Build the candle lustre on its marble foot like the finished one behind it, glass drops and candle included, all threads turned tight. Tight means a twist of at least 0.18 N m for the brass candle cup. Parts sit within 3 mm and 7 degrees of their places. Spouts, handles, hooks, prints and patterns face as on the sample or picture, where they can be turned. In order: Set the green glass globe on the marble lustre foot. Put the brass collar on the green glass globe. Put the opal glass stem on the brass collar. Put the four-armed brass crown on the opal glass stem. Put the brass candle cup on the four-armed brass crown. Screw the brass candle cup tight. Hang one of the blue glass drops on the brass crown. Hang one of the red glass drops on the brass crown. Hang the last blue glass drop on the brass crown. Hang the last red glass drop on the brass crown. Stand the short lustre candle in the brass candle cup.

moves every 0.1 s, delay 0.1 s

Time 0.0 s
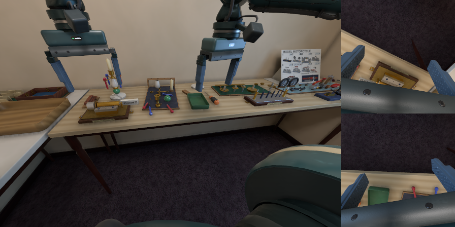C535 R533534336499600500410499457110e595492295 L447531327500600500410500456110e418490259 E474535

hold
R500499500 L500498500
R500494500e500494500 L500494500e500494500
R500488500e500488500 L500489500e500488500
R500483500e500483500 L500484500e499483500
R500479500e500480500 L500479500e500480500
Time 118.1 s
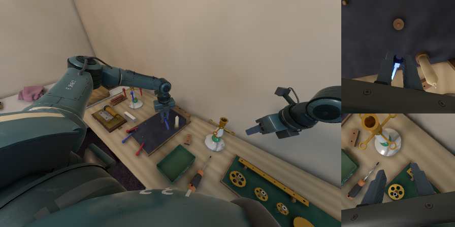C542 R577584320491591541598500522044e621527233 L492618374499600506597499525017e432531338 E532542

L522477499519522502500
L522478499518523500500
L523479498517524499500
L523481497517525497500
L523482497516526496500
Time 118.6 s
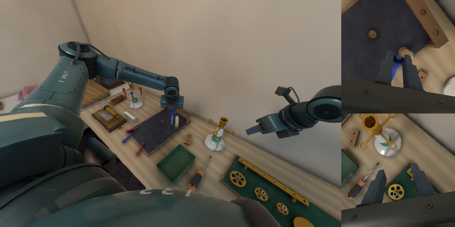C542 R577584320491591541597500522044e621527233 L503607373506593536599499486017e432526337 E532542

L523483497514526495500
L523484496512526493500
L522486495511526492500
L521487495510525492500
L521488494509525492500
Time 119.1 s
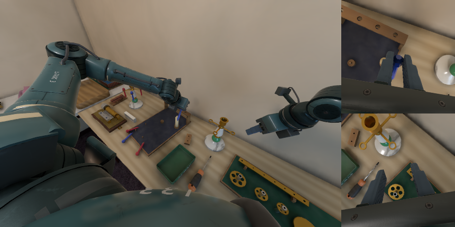C542 R578584320491591541597500522044e621527233 L515598371537579549581499441017e426526335 E532542

L520488494508525491500
L520489493507525491500
L519490492505525491500
L518492491503524491500
L516491494504520491500e518470501
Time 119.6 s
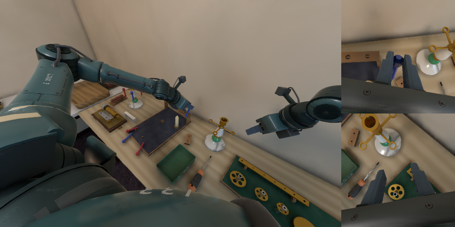C542 R578584320491591541598500522044e621527233 L526592367568565534545499411017e421527333 E532542

L512491499504513492500
L507495497501509495500e515484501
L504499495500508498500e508493501
L504499496500507499500e503499501
L504499497500507498500
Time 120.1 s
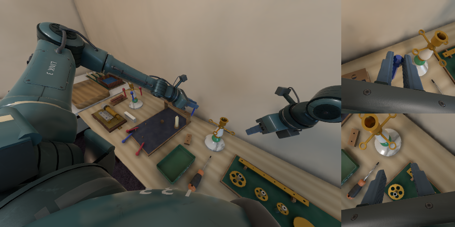C542 R578584320491591541598500522044e621527233 L532589365582555518521500402017e428517333 E532542

L505498497500507497500
L505498497500507497500
L508496495501511495500e502509503
L513494492501519492500e506517506
L515494491499524491500e510523508
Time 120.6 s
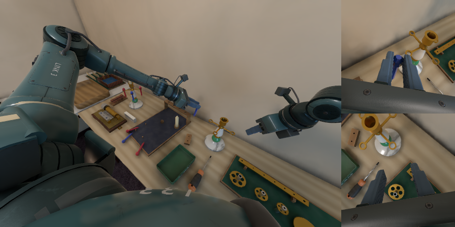C542 R577584320491591541598500522044e621527233 L535587363587550505506500400017e430519335 E532542

L515494490498524490500e517526510
L517495489498521491500e519523508
L520495489499517493500e522520507
L519497491499510496500e519514505
L515498494500504498500e513507503
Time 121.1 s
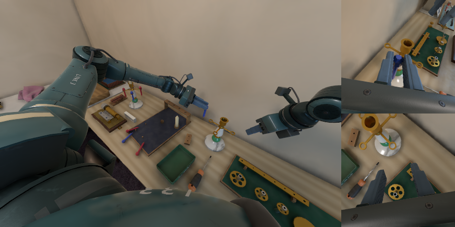C542 R578584320491591541598500522044e621527233 L544584358588536468466500406017e439531339 E532542

L509499497500501499500e506503501
L504499499e504501501
Le500501500
hold
hold
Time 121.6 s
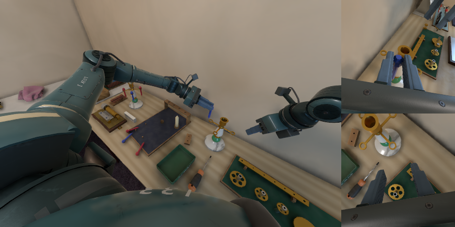C542 R577584320491591541598500522044e621527233 L548584356587534465463500407017e443533340 E532542

L502500500
L506500500
L512500500
L518500500
L522500499
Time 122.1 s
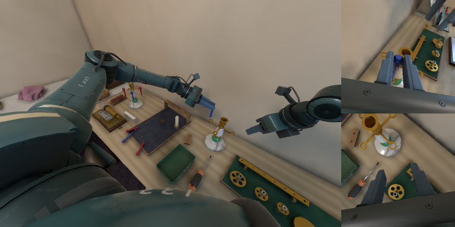C542 R578584320491591541598500522044e621527233 L551583356587534465463500407017e445533340 E532542

L523500499
L524500499
L524500499
L524501499
L523500499
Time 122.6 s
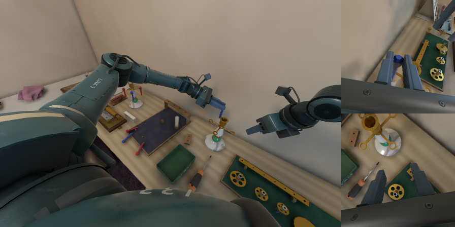C542 R578584320491591541598500522044e621527233 L563584356587534465463500407017e456535341 E532542

L518501499
L512504500
L506506500
L502507500e505501500
L500509500
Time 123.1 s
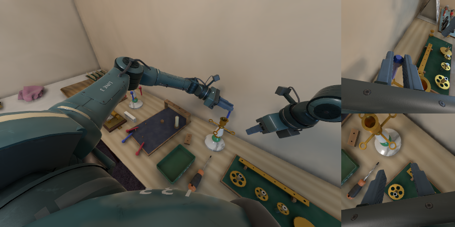C542 R577584320491591541598500522044e621527233 L572585355587534465463500407017e464537340 E532542

L500511500
L500514500
L500515500
L500519500
L500522500
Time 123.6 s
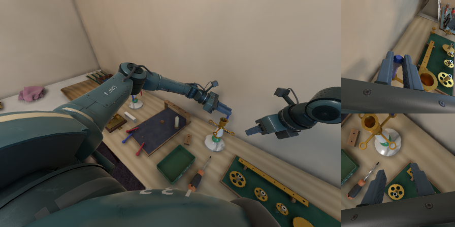C542 R577585320491591541598500522044e621528233 L572593355587534465463500407017e466542340 E532542

L500522500
L500519500500500501500
L500513500
L500507500
L500503499
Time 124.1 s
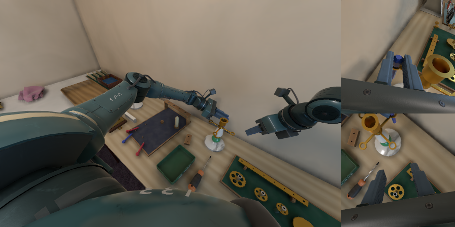C542 R577585320491591541598500522044e621528233 L572603356587534465463500407017e468549338 E532542

hold
L500500500
hold
L500500500500500500510
hold
hold
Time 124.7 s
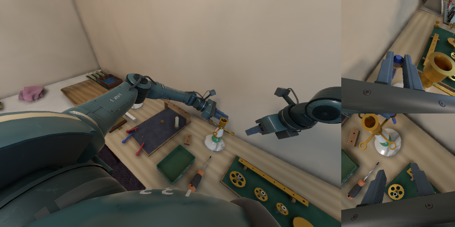C542 R578585320491591541598500522044e621528233 L572603355587534465463500407018e468550338 E532542

hold
hold
L498498501
L494496503
L486492504501502501500
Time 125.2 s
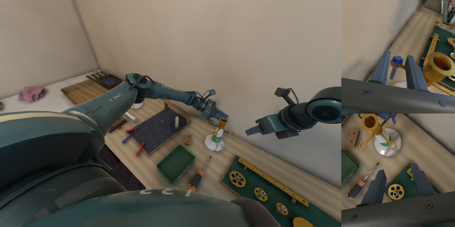C542 R578585320491591541598500522044e621528233 L571603356587534465463500407027e468549338 E532542

L476489504502504503500
L468489500503508506500
L461492495505513511524
L456496491508516514500e481475502
L452500488510518515500e480478501
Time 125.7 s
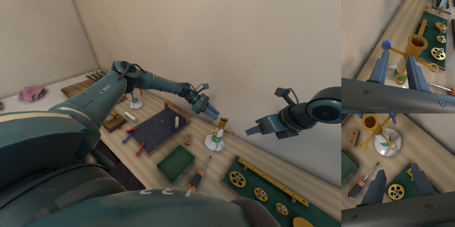C542 R578585320491591541597500522044e621528233 L556598355576547456450501414035e460540340 E532542

L450504485511520515500e478482499
L449504484513520515500e479484500
L448507484514521515500e475485497
L448508484516521514500e475488497
L448510484517521512500e473490496
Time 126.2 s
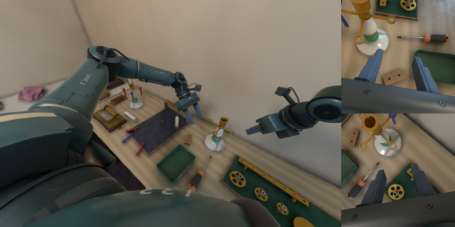C542 R578584320491591541598500522044e621527233 L528600347542575449422501437051e447530340 E532542

L449509484517521511500e470492494
L449510485518521510500e469496493
L451511486519521508500e466499491
L451512486519521507500e464501489
L452513486519521505500e464507487
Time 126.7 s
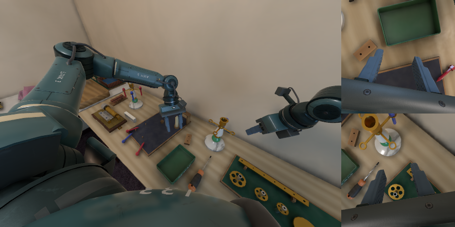C542 R577584320491591541597500522044e621527233 L501606339511594468404501471051e430527336 E532542

L453514487519521504500e458513483
L454514488520521502500e455516478
L456515488520520500500e452521472
L458516487520520499500e450523465
L459517487520520498500
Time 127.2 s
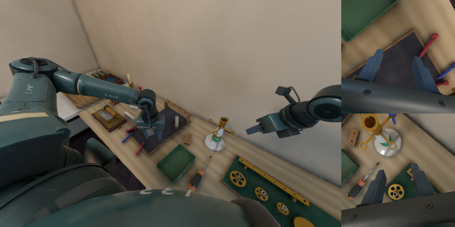C542 R578584320491591541597500522044e621527233 L476613332501600503400501510051e407534325 E532542

L461519488519519496500
L464520489515515496500e459509447
L468521490510510498500e473498458
L475519493505506499500e485493474
L483514495e492494485
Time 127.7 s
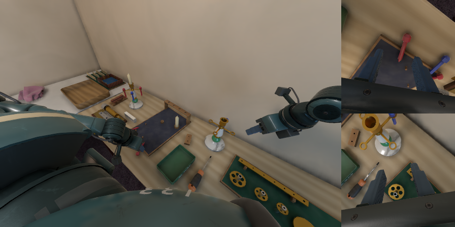C542 R578585320491591541598500522044e621527233 L457625325511595528407500536051e385541300 E532542

L490508497501500500500
hold
hold
L501500501500500500484
L501503501
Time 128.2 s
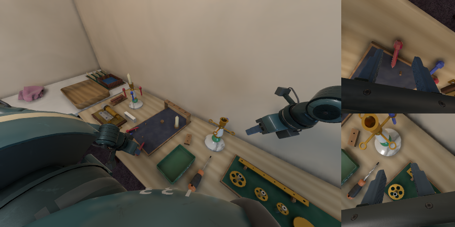C542 R578584320491591541598500522044e621527233 L454627324512595529407500537051e382539295 E532542

L501507502
L501514503501500500500
L501519503
L501520503501499500500
L501519503
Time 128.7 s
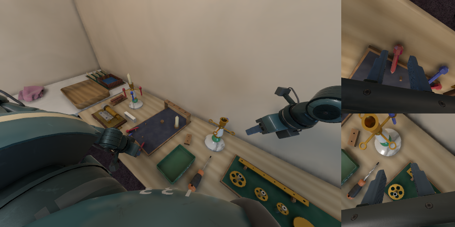C542 R578584320491591541598500522044e621527233 L454634326512595530407500537035e385540300 E532542

L501516503
L501513501
L501508500
L500504501
L500502501
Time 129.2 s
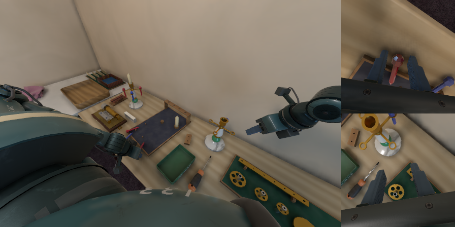C542 R578584320491591541598500522044e621527233 L455641327512594531407499537035e389542307 E532542

hold
hold
hold
L500500500500500500465
hold
hold
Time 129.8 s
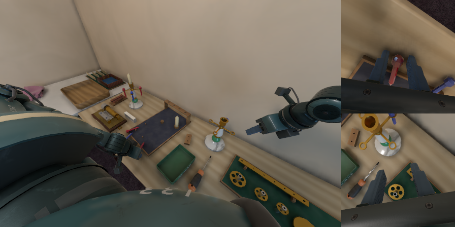C542 R578584320491591541598500522044e621527233 L455641327512594531407499537027e390543307 E532542

hold
hold
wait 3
L500495500
L501489500499499500500
L504481501496496501500
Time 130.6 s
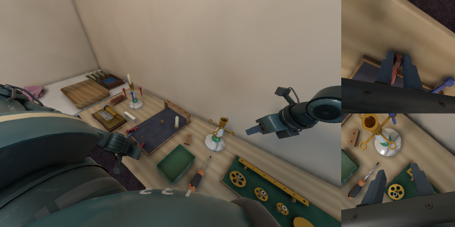C542 R578584320491591541598500522044e621527233 L455640327511595531407500536017e389542306 E532542

L508475502492493503500
L514472502486488504500
L519471502481484505500
L524471503478483504500
L528472503477482503500e524501527
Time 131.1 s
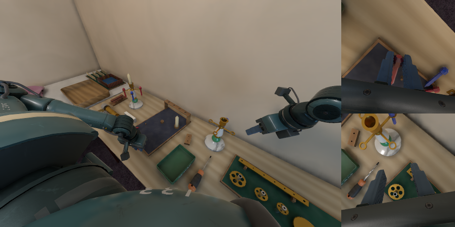C542 R578584320491591541598500522044e621527233 L460627328503599513402500520017e391541310 E532542

L530474503477482501500e526501527
L531475502477482500500
L533474504477482498500
L535475504477482496500
L536477506478482495500
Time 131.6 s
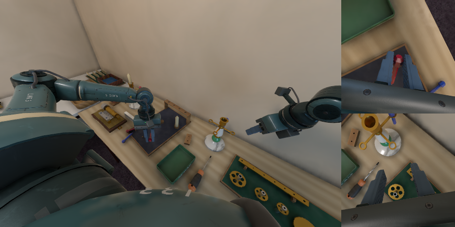C542 R577584320491591541598500522044e621527233 L476613330504596471401500487017e405541324 E532542

L536478506479482494500
L537478506479483492500
L537479507480483491500
L536481508482483491500
L536481509483483490500
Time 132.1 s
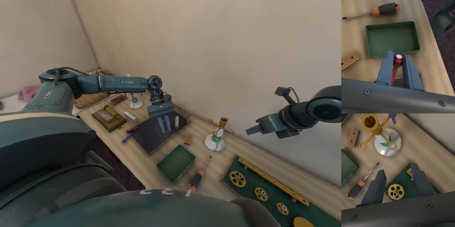C542 R577584320491591541598500522044e621527233 L496600333529576441410500456017e415543331 E532542

L536482509483484488500
L537482510484484487500
L537483511485484487500
L537484512486483486500
L537486512487484485500e509512502
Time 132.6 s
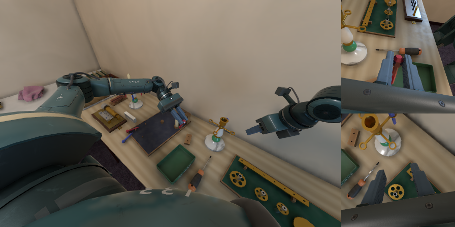C542 R578584320491591541598500522044e621527233 L516590339561546436428500431017e421548333 E532542

L537488513489485486500
L536491512492489489500
L532494511494492492500
L525497508
L516499505
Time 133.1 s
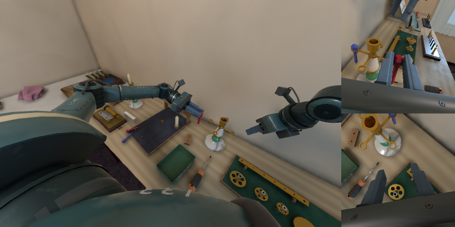C542 R578584320491591541598500522044e621527233 L535584345582519446445500416017e429556335 E532542

L508499502
hold
hold
hold
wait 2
L503500502
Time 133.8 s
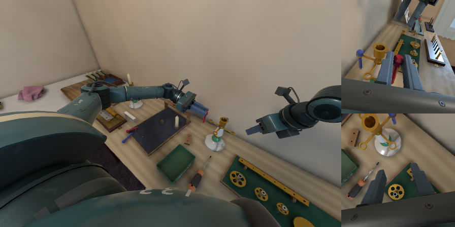C542 R578584320491591541598500522044e621527233 L540584347583518447446500416017e433556336 E532542

L507500505
L512500509
L517500512
L519500513
L519501512500499500500
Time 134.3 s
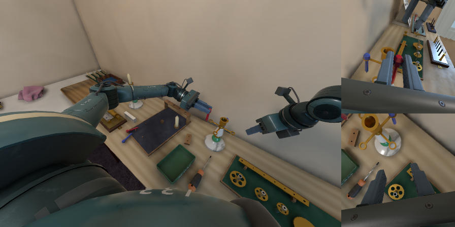C542 R578584320491591541598500522044e621527233 L546584351583518447446500416017e439557337 E532542

L515502510
L511503508
L506505504
L502508501
L500510500
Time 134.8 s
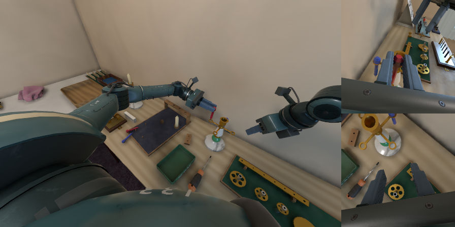C542 R577584320491591541598500522044e621527233 L552586355583518448447500415017e448559338 E532542

L500512500
L500514500
L500516500
L499521500e506506498
L499523500
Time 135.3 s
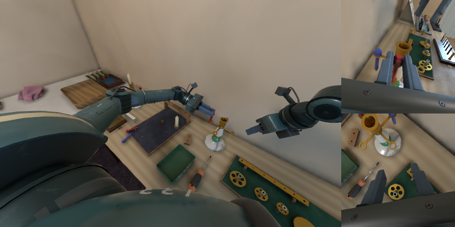C542 R577584320491591541598500522044e621527233 L552593355583517448447500415017e451562337 E532542

L499522500
L500518500
L500511500
L500506500
hold
